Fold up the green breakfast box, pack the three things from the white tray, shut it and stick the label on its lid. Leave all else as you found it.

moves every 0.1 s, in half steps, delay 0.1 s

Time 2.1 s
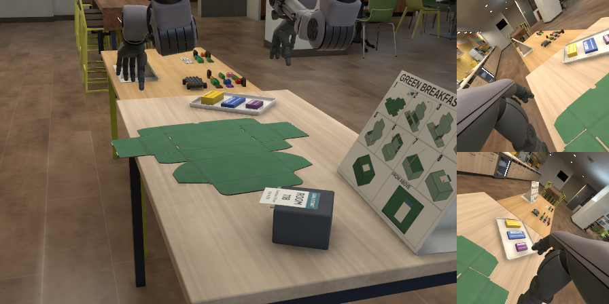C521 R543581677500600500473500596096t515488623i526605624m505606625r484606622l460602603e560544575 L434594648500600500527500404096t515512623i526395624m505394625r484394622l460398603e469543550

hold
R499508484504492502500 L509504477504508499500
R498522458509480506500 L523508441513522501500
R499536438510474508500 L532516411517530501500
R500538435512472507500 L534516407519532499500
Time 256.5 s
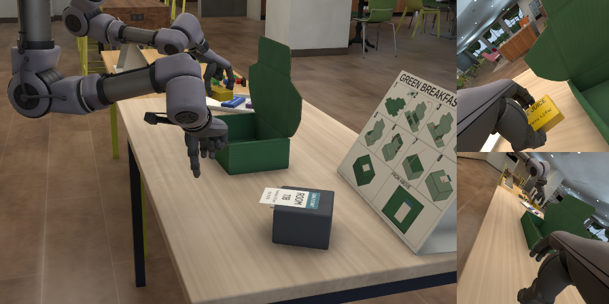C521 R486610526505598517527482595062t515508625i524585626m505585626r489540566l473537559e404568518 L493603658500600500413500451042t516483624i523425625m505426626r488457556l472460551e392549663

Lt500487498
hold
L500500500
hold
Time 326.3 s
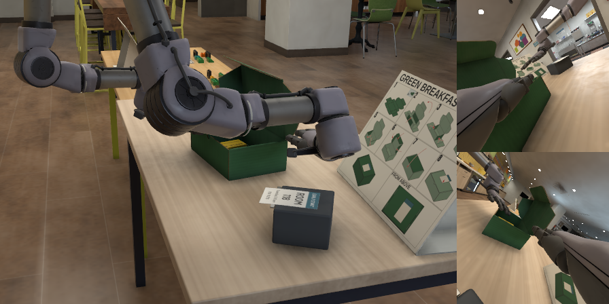C521 R547615531498591541497459591029t556604574i530643597m505654602r480644598l456620588e479557458 L481628587534587465420546538029t556396574i530357597m505347602r480356597l456378585e386567572

R541500547 L500526500
R521500549 L498522501
R500500550499502498500 L496516501
R482500548499504498500
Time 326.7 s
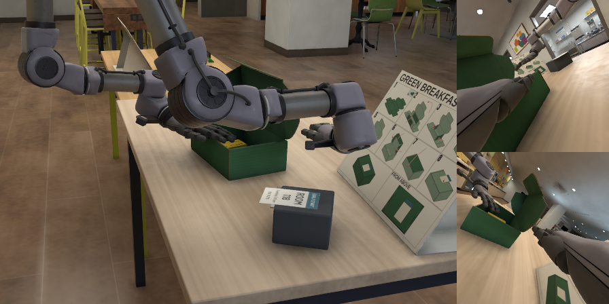C521 R555615542498591541497459591029t556604574i530643597m505654602r480644598l456620588e487559472 L482632588535588468420546539030t556396574i530356596m505347602r480356597l456378585e388567573

R466500528500508500500 L495514496
R458502506500508500500
R458504492498506501500
R464502490498504504500 Li500502502
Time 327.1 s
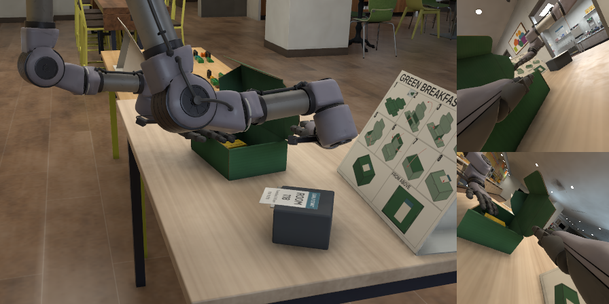C521 R548615547501591541501459591029t556604574i530643597m505654602r480644598l456620588e480562474 L482632588535588468420546539030t556396574i530355595m505347602r480356597l456378585e388567573

R466502489498504504500
R464502490496502505500 Li500502502
R463502491494502506500 Li500502502
R467498493493502507500
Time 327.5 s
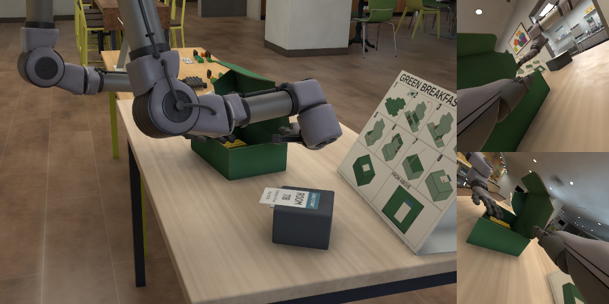C521 R541616545498592538505462592029t556604574i530643597m505654602r480644598l456620588e473563470 L482632588535588469420546539029t556396574i530357596m505347602r480356597l456378585e387567573

R466496496490500514500 Li500502502
R467494501487496521500 Li500502502
R468492502487496523500i500501499 Li500502503
R471492503487496521500 Li500502503
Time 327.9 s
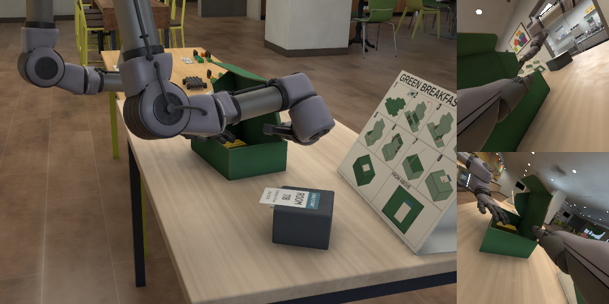C521 R533615544487594531510471595029t556604574i530642598m505654602r480644598l456620588e469564470 L482632588535588469420546539029t556396574i530358597m505347602r480356597l456378585e387567573

R479496502492496513500 Li500502502
Li500502502
hold
R496500501500498500500i500501498
hold
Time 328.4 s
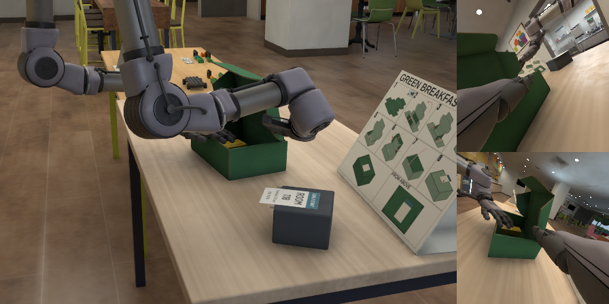C521 R530614544479594526512476596029t556604574i530643597m505654602r480644598l456620588e469565472 L482632588536588468420546539029t556396574i530357597m505347602r480356597l456378585e387567573

R494500502498498501500 Li500501502
R484496508493498512500 L495516496
R471494514488496522500i500502499 L493518497
R465492519486496526500 L493520497i500501501
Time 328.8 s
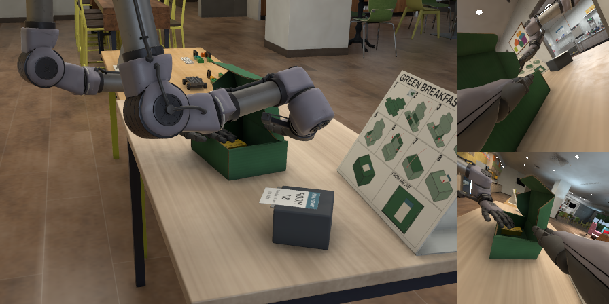C521 R528614545475594523513479597029t556604574i530643597m505654602r480644598l456620588e468565473 L482632588536588468420546539030t556396574i530356596m505347602r480356597l456378585e387567573

R463490520485496524500i500501500
R460482522488498515500i500499501
R459476525493502504500i500498502 L494518494i500503503
R462476530498504501500i500500499m500501499 Li499504504
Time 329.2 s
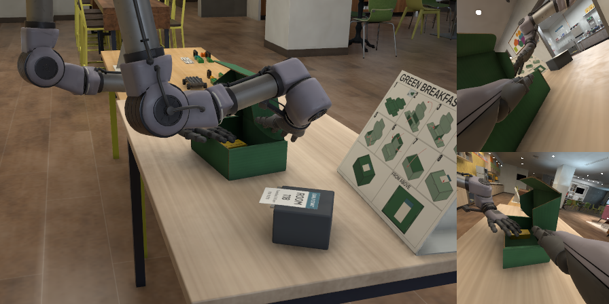C521 R520611549460590514515491599029t556604574i530644597m505653603r480644598l456620588e467567481 L482632588536588469421546540030t556396574i531355595m505347602r480356597l456378585e387567573

R470480534500506500500i500500499m500501498 Li499504504
R483486543502510499500 Li500503504
R491492547504514499500 Li499504504
R493492543504512499500 Li500503504
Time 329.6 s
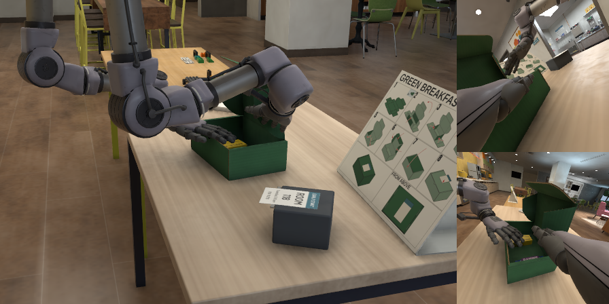C521 R514607556460590516521492597028t556604574i530643596m505651604r480644598l456620588e458569488 L482632588536588469420546539029t556396574i530357597m505347602r480356597l456378585e387567573

R493494536504510499500m500504496
R495494532503506498500 L494518494492502503500
R495494532502506499500m500502498
R495492532503506501500r500502497
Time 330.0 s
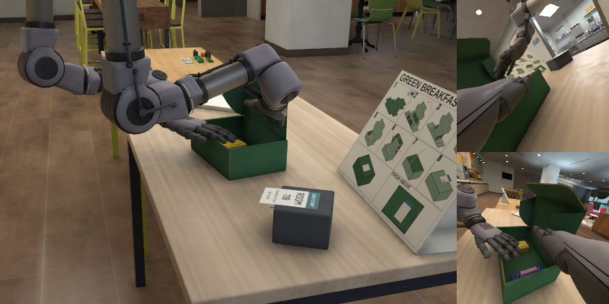C521 R513606565462590522529489595030t556604574i530643596m505654601r480643599l456620588e453569496 L482632588536588469420546539030t556396574i530356596m505347602r480356597l456378585e387567573

R494494528504506499500m500499501
R497496517502504499500r500503496
Rm500499501r500502498
R500500500
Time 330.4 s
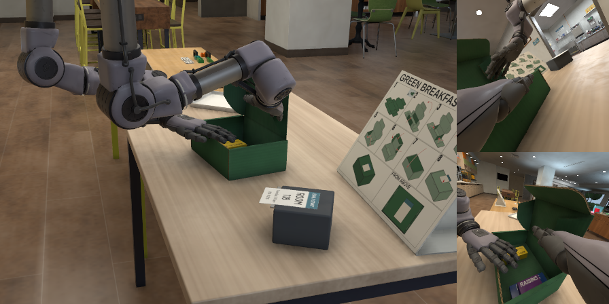C521 R512604571463590525533487593029t556604574i530643596m505654601r480643599l456620588e450568502 L482632588536588469421546539030t556396574i530356596m505347602r480356597l456378585e387567573

Rr500502498 Li499504505
Rr500503497
Li499504504
Rr500504496 Li499505505
R501500494500498500500r500504495l500499501
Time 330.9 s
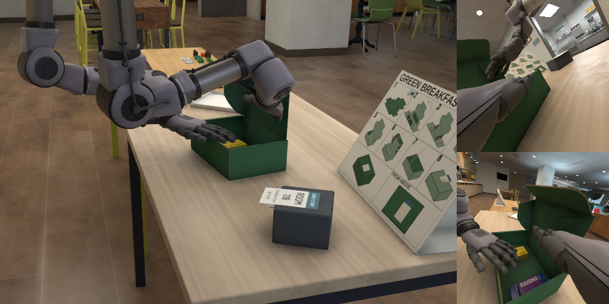C521 R512604571463590525533487593029t556604574i530643596m505653602r480643599l456620588e450568502 L483632588536588469421547539029t556396574i530357597m505347602r480356597l456378585e387567573

R506504469497494499500r500504495l500502497
R513508441496488501500
R515508425494482502500
R518506426494480502500
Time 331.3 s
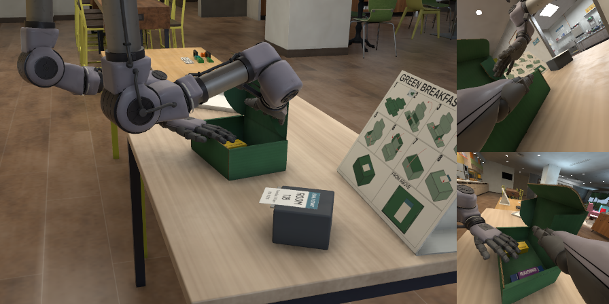C521 R513605562462590520527489596029t556604574i530643596m505653602r480646595l456620589e454569496 L483632588536588469420546539029t556396574i530357597m505347602r480356597l456378585e387567573

R525508437495482496500r500500501 L492518496
R539514447497486492500r500498503
R550520459499492488500
R552522470502496484500
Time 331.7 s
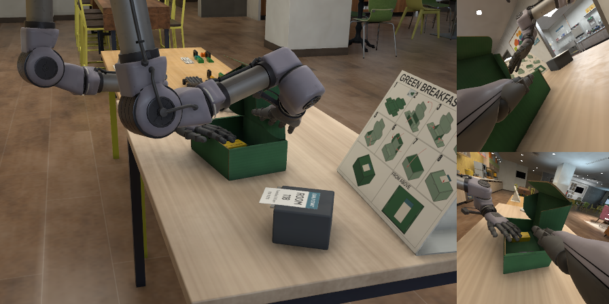C521 R521608549464592513514491599029t556604574i530643596m505653602r480646596l456620589e464567482 L483632588536588469420546539029t556396574i530358597m505347602r480356597l456378585e387567573

R532514483501498487500r500499501
hold
R499502498
hold
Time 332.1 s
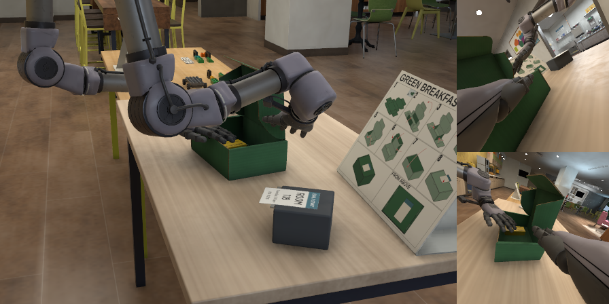C521 R527610546470594514512490599029t556604574i530643596m505653602r480645598l456620588e469566479 L483632588536588469420546539029t556396574i530358597m505347602r480356597l456378585e387567573

R499500498
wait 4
R527462494503496508500 Li500503504
R555426489506492516500
R566416494504492517500 Li499503504
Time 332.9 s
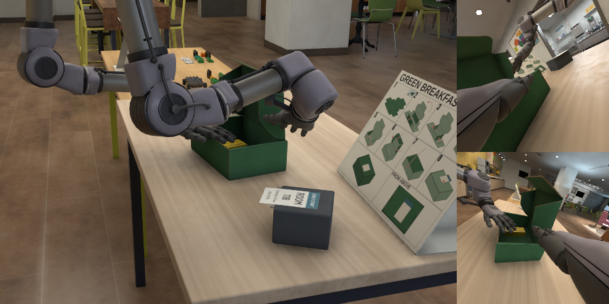C521 R529607546468594514511489599029t556604574i530643596m505653602r480645598l456620588e473565478 L482632588536588469420546539029t556396574i530357597m505347602r480356597l456378585e388567573

R556420508504494514500
R541424535503498508500
R527432562 Li499503504
R503456573
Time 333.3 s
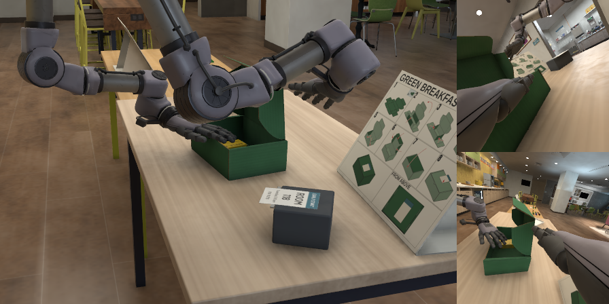C521 R541589548459590515508487599029t556604574i530643596m505653602r480645598l456620588e490559480 L483632588536588469421546539030t556396574i530356596m505347602r480356597l456378585e387567573

R482482567500502500500 Li499504505
R465500559 Li499506507
R455510547500502500500
R447512518 Li499506507
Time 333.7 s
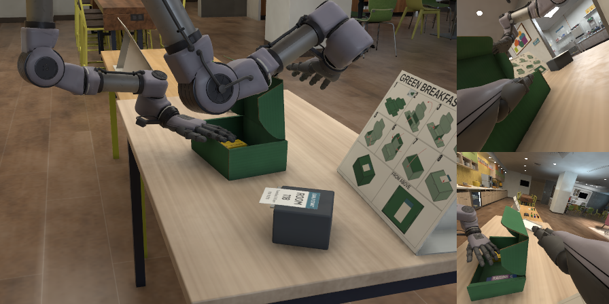C521 R539583563459590516509487599029t556604574i530643596m505653602r480645598l456620588e489561496 L483632588536588469421547539030t556396574i531355595m505347602r480356597l456378585e387567573

R445510486 Li499505505
R442512471
R441516472
R440524475i500499501
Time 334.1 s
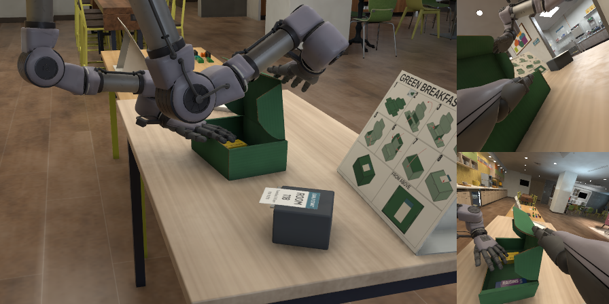C521 R527585563459590516510487599029t556604574i530643596m505653602r480645598l456620588e478565495 L483632588536588469421547539029t556396574i530357597m505347602r480356597l456378585e387567573

R445530482501496497500
R460534505506488487500i500499502
R477534530511482476500 Li500503503
R484532544511478473500
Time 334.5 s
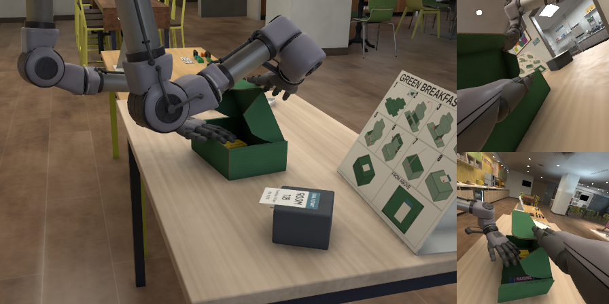C521 R517591561463591517506485599030t556604574i530644595m505653602r480645598l456620588e466568492 L483632588536588469420546539029t556396574i530358597m505347602r480356597l456378585e387567573

R486532548511478476500
R492530553506476487500 Li500502503
R498528559501472497500i500498503
R502526561497472502500
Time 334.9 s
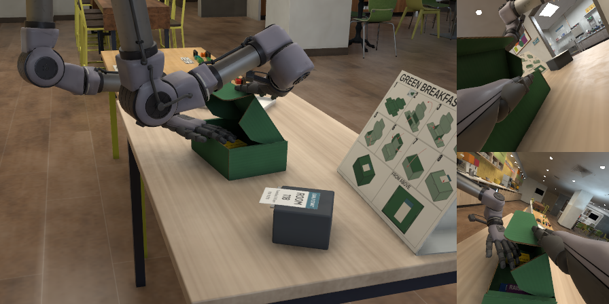C521 R515598571474595519487477596030t557603574i530644597m505653602r480645598l456620588e461567505 L482632588536588469420546539029t556396574i530357597m505347602r480356597l456378585e387567573

R502526557497476502500i500499500
R500518536497486502500t490503501i500502497
Rt493502501i500502497
R500504500t490503501i500502497
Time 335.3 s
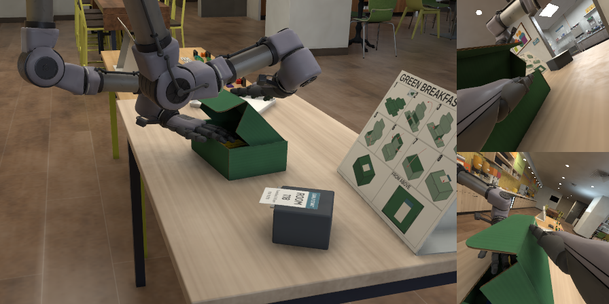C521 R515602583469594513470477593031t563601573i530641600m505653602r480645598l456620588e469563518 L483632588536588469421546539030t556396574i530356596m505347602r480356597l456378585e387567573

Rt491503501
Rt490504501 L491516494i499504504
Rt489504501 L489506495491502504500
Rt488504501 L487494494491504504500i499504504
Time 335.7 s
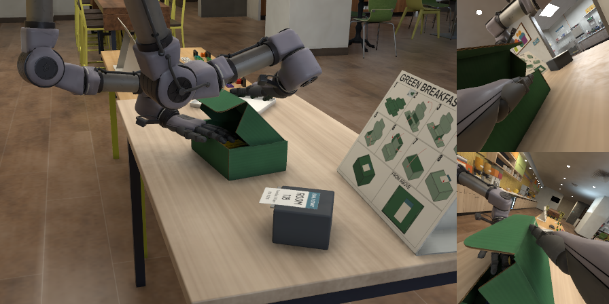C521 R515602583469594513469477592031t563601574i530641600m505653602r480645598l456620588e469563518 L482632588536588469420546539029t556396574i530357597m505347602r480356597l456378585e387567573

Rt485505501 L486486497491504504500
Rt484505501 L484478501491502501500
L469476501493498500500
Rt486504500 L448482498494496502500i500499499
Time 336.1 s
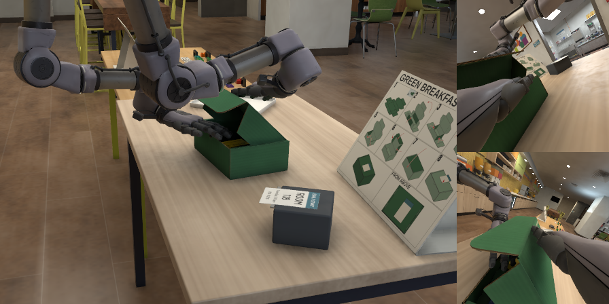C521 R515602583469594513470477592028t555604575i530641600m505653602r480645598l456620588e469563518 L479628587534587464420547538028t556396574i530360600m505347602r480356597l456378585e385567573

Ri500502497 L436488502497492499500i500497497
Ri500503496 L431490508502490496500
Rt490503500l500499501 L420492520511490488500i500498498
Ri500503495l500502497 L408496532517488479500
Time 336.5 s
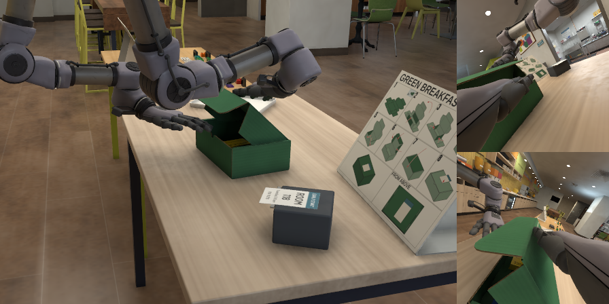C521 R515602583469594513470477592028t553605575i530641600m505653602r480645598l456620588e469563518 L465625589537586466419548533029t556396574i530358598m505347602r480356597l456378585e370564573

Ri500503495 L404500536519488478500
R502504499t494502500i500503495 L411498533521488477500
R502510499498502501500t495502499i500502495 L453486519521492477500
R502516499497502502500i500502495 L498476504520498479500
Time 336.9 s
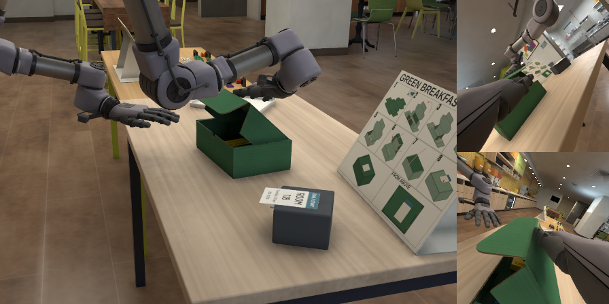C521 R515603583469594513470477592028t551605575i530642598m505653602r480645598l456620588e469563518 L446624596554582483425556534029t556396574i530357597m505347602r480356597l456378585e345554583

R503518498495504503500t494502500i500500498 L520472494518500481500
R502518499494504506500t495501500i500500501 L520470494518500481500
R499518498496502505500t495501500i500498504 L518468495518500481500
R501518497496502505500i500499502 L524468493517500482500
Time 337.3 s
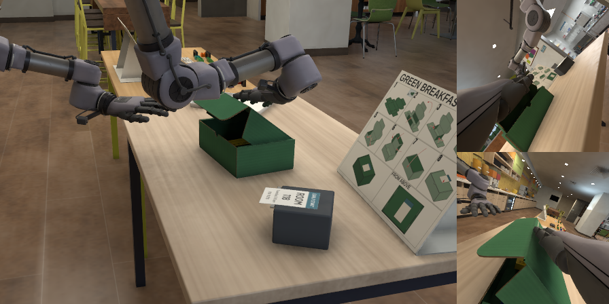C521 R514606583465593512471477593029t553605574i530644595m505653602r480645598l456620588e470563518 L450617596566575494434562542029t556396574i530357597m505347602r480356597l456378585e342551583

R501518497496502505500t496501501 L543468493509500489500
R501518497495502503500 L558468493
R502512496i500498503 L541480497
Rt496501500i500497504 L514494500
